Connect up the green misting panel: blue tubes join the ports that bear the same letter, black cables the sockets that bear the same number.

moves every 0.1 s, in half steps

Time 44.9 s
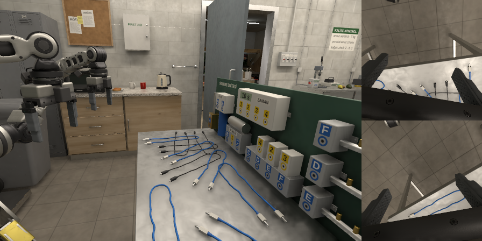C517 R416547369500600500518500598110e362508324 L413547452500600500518500598110e348513476

hold
R500498500 L500498500
R500490500e500490500 L500490500e500490500
R500480500e500478500 L500480500e500480500
R500470500e500468500 L500470500e500470500
R500462500e500462500 L500464500e500462500
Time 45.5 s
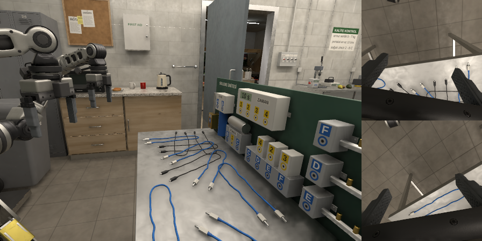C517 R416543369500600500518500598110e362504324 L413543452500600500518500598110e348509476

R500454500e501458502 L500454500e499456498
R500446500e502458503 L500446500e501454497
R500450500e502458503 L500448500e501454497
R500456500e500458500 L500456500e500456500
R500460500e500458500 L500460500e500458500
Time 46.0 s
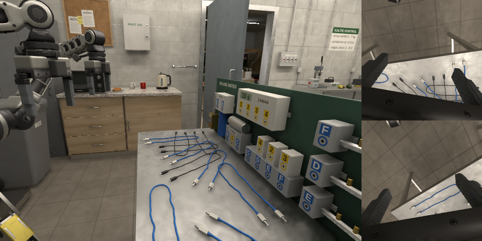C517 R416530369500600500517500598110e362493325 L413530452500600500518500598110e348497475

R500458500e500458500 L500458500e500458500
R500456500e500458500 L500456500e500458500
R500458500e500458500 L500458500e500458500
R500460500e500458500 L500460500e500458500
R500462500e500458500 L500460500e500458500
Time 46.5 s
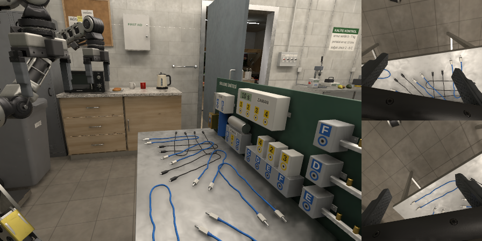C517 R416518369500600500518500598110e362481325 L413519452500600500518500598110e348486475

R500460500e500458500 L500460500e501460502
R500458500e500458500 L500460500e500460500
R500460500e500458500 L500460500e500460500
R500460500e500458500 L500458500e500458500
R500458500e500458500 L500458500e500458500
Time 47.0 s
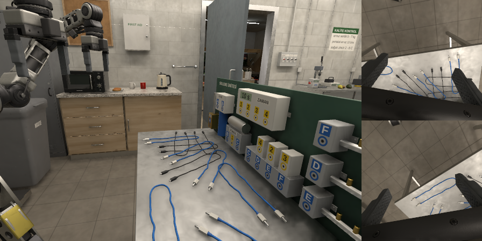C517 R416508369500600500518500598110e362470325 L413508452500600500518500598110e348475475

R500456500e500458500 L500458500e500458500
R500460500e500458500 L500460500e500458500
R500460500e500458500 L500460500e500458500
R500458500e500458500 L500460500e500458500
R500458500e500458500 L500458500e500458500
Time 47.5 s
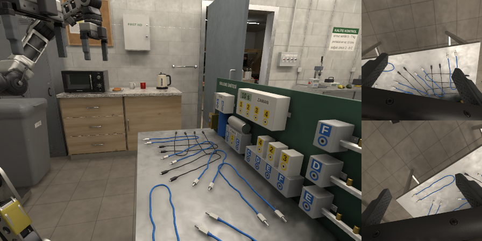C517 R416496369500600500518500598110e362459325 L413497452500600500518500598110e348464475

R500458500e500458500 L500458500e500458500
R500460500e501458497 L500460500e501460502
R500466500e500458496 L500466500e499460503
R500476500e500462496 L500476500e500468504
R500486500e499478498 L500486500e499480503
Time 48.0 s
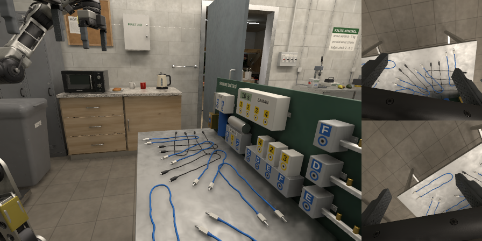C517 R416487369500600500517500598110e362448324 L413488452500600500518500598110e348453476

hold
hold
hold
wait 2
B500500501
B502500507
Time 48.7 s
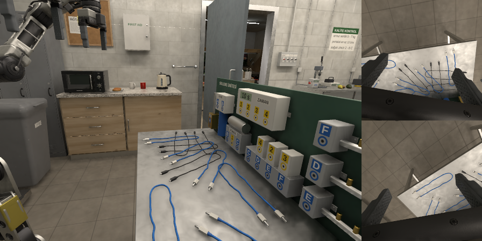C517 R416486369500600500517500598110e362447324 L413487452500600500518500598110e348452476

B505500518
B509500530
R501500502 L501500502 B512500541
R501500502 L499500503 B515501551
B518501560
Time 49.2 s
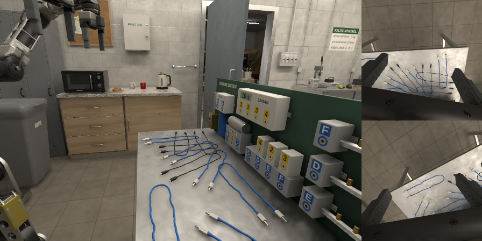C517 R421486380500600500505500600110e373447329 L407487463500600500506500600110e340453478

B520501567
R501500502 B521501573
B522502577
B523502579
R499500503 B524502580
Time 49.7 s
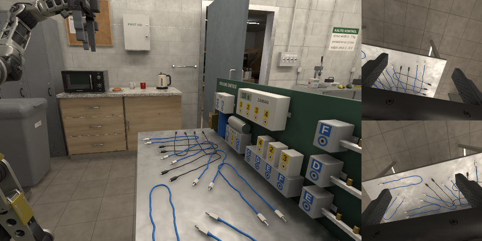C517 R427486408500600500478500598110e394447346 L391487484500600500478500598110e322453481

B523502579
B522502576
B520501571
B519501565
B517501557
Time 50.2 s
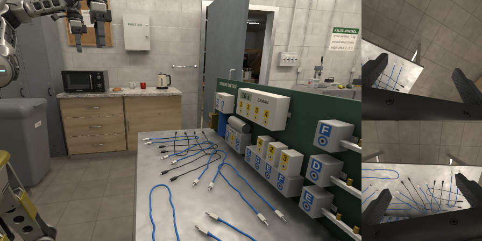C517 R424486437500600500452500588110e410447368 L370487500500600500453500588110e304453478

B514501548
B511500538
R501498497 B508500527
B505500515
R502500496 L503498498 B503500504
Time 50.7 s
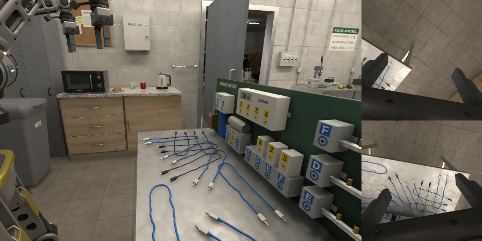C517 R421486450500600500442500581110e415447380 L359487505500600500442500581110e296453475

B508500493
L502500499 B520500483
B533499474
B544498466
L506502503 B552498459
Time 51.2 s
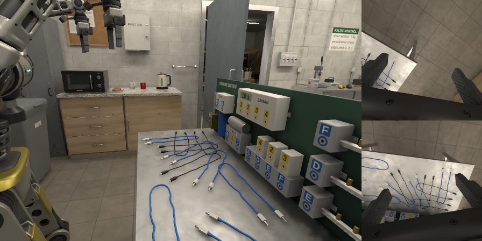C517 R436486451500600500447500585110e426447381 L378487511500600500448500585110e314452485

B559498453
B563497449
L504500500 B566497447
R503500498 B566497447
B563497449
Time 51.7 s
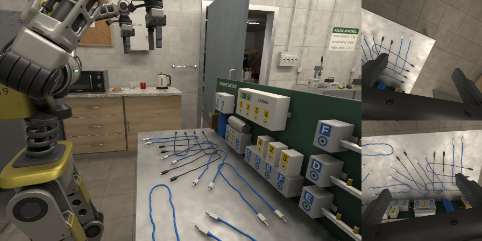C517 R477486450500600500464500593110e454447384 L432487520500600500465500594110e364452507

B558497453
B551498459
B543499466
L496500500 B533499474
B521499483
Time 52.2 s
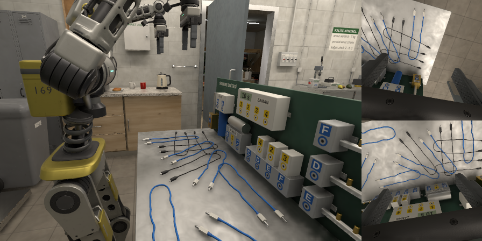C517 R508486444500600500478500598110e475447382 L473487520500600500478500598110e404452517

R494498501 L493498499 B509500492
hold
hold
hold
hold
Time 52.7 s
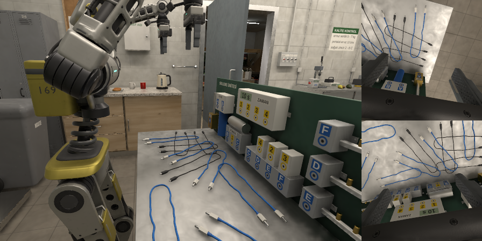C517 R510486444500600500479500598110e477447382 L476487520500600500480500598110e407452518

hold
R500500500
hold
hold
hold
hold
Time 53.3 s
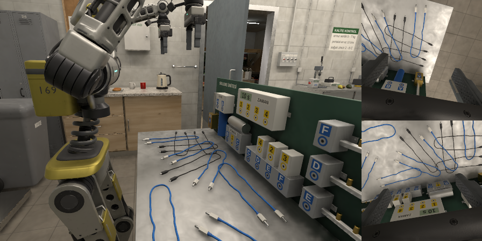C517 R510486444500600500480500598110e477447382 L476487519500600500480500598110e407452518

L503502501501502497500
L508506502502502496500
L514510504503504494500
L521514504503506494500
L524516505504508491500
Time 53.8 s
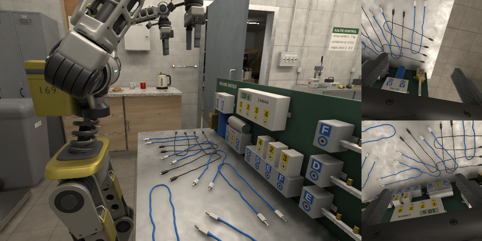C517 R510486444500600500480500598110e477447382 L479489520505600502483499599110e407453518

L529520507506508487500
L533520506507510484500e499506505
L538522506507512484500e501506506
L542524506508514482500e500510509
L546526504509518479500e500512512
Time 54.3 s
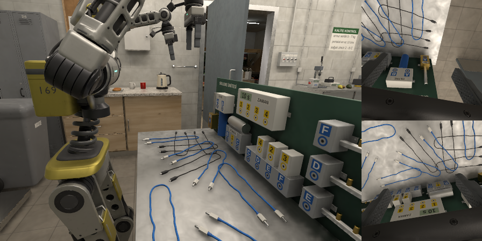C517 R511486444500600500480500598110e477447382 L489495522520598508494493600110e408455521

L549526502509520476500e499514514
L554524497513522474500e501514513
L558522492514524471500e502518515
L560520489513528470500e500518516
L561516486513530467500e501520518
